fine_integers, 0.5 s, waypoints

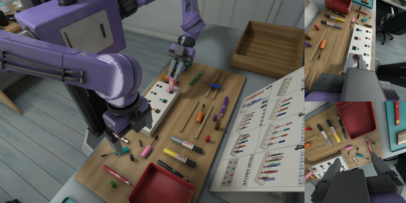R 539 -175 188, 0 0 -100, 0 -100 0, 94. L 429 136 124, 12 -73 -67, -97 -23 8, 17. Base. Camera 773 -312 610, -49 46 -74, 74 67 -7
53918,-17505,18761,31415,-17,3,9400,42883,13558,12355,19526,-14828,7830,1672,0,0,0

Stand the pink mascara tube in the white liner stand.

53910,-17523,18763,31415,-16,6,9400,43034,13089,11915,19000,-15421,8755,3,1,0,0
